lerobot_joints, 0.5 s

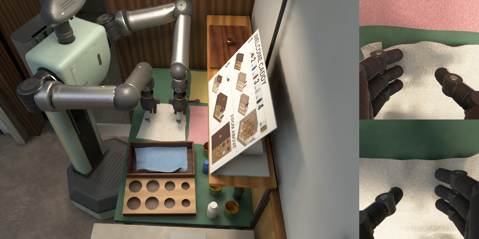R joints 98 -14 -110 104 -66 3 95, 317 129 837, -2 1 -100, -37 93 1, 41, tips 0 -30 145, 23 28 147, 0 28 147, -23 29 147. L joints 109 33 -128 115 -60 4 -81, 462 186 843, -1 1 -100, 37 -93 -2, 40, tips 0 30 145, 23 -29 147, 0 -28 146, -23 -28 146. Torso joints 704. Base. Camera 908 -696 2065, -28 55 -78, 89 45 0
{"right_j1.pos": 98.3, "right_j2.pos": -13.7, "right_j3.pos": -109.6, "right_j4.pos": 104.0, "right_j5.pos": -66.3, "right_j6.pos": 3.3, "right_j7.pos": 95.3, "right_grip.pos": 32, "right_thumb_x.pos": 0.0, "right_thumb_y.pos": -30.5, "right_thumb_z.pos": 145.1, "right_index_x.pos": 23.0, "right_index_y.pos": 28.2, "right_index_z.pos": 146.6, "right_middle_x.pos": 0.0, "right_middle_y.pos": 27.9, "right_middle_z.pos": 146.6, "right_ring_x.pos": -23.0, "right_ring_y.pos": 28.7, "right_ring_z.pos": 146.8, "left_j1.pos": 108.7, "left_j2.pos": 33.1, "left_j3.pos": -127.8, "left_j4.pos": 114.6, "left_j5.pos": -60.0, "left_j6.pos": 3.8, "left_j7.pos": -81.0, "left_grip.pos": 32, "left_thumb_x.pos": 0.0, "left_thumb_y.pos": 29.8, "left_thumb_z.pos": 144.8, "left_index_x.pos": 23.0, "left_index_y.pos": -28.8, "left_index_z.pos": 146.5, "left_middle_x.pos": 0.0, "left_middle_y.pos": -28.2, "left_middle_z.pos": 146.2, "left_ring_x.pos": -23.0, "left_ring_y.pos": -28.5, "left_ring_z.pos": 146.5, "t1.pos": 704.1, "forward.pos": 0.0, "left.pos": 0.0, "turn_left.pos": 0.0}

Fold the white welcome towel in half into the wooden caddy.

{"right_j1.pos": 96.9, "right_j2.pos": -14.1, "right_j3.pos": -111.2, "right_j4.pos": 103.1, "right_j5.pos": -65.3, "right_j6.pos": 1.9, "right_j7.pos": 94.7, "right_grip.pos": 32, "right_thumb_x.pos": 0.0, "right_thumb_y.pos": -30.2, "right_thumb_z.pos": 145.1, "right_index_x.pos": 23.0, "right_index_y.pos": 28.5, "right_index_z.pos": 146.6, "right_middle_x.pos": 0.0, "right_middle_y.pos": 28.1, "right_middle_z.pos": 146.6, "right_ring_x.pos": -23.0, "right_ring_y.pos": 28.4, "right_ring_z.pos": 146.7, "left_j1.pos": 104.1, "left_j2.pos": 33.4, "left_j3.pos": -125.6, "left_j4.pos": 112.7, "left_j5.pos": -61.0, "left_j6.pos": 1.0, "left_j7.pos": -82.3, "left_grip.pos": 32, "left_thumb_x.pos": 0.0, "left_thumb_y.pos": 29.8, "left_thumb_z.pos": 144.7, "left_index_x.pos": 23.0, "left_index_y.pos": -28.8, "left_index_z.pos": 146.5, "left_middle_x.pos": 0.0, "left_middle_y.pos": -28.3, "left_middle_z.pos": 146.1, "left_ring_x.pos": -23.0, "left_ring_y.pos": -28.9, "left_ring_z.pos": 146.8, "t1.pos": 702.9, "forward.pos": 0.0, "left.pos": -0.1, "turn_left.pos": 0.0}
